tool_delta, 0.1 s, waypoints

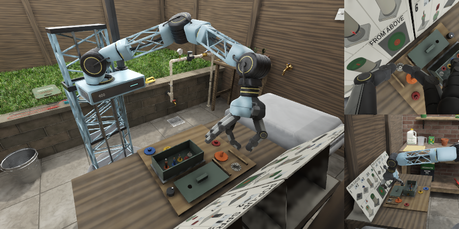R 241 430 481, -9 92 -37, -98 -2 21, 14, tips 0 -26 174, 30 122 159, 0 12 174, -30 122 159. Camera 1434, -1 52 85, 100 3 0

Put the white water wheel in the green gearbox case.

R499494512504500503513t500499502i500502498m500512504r500502498
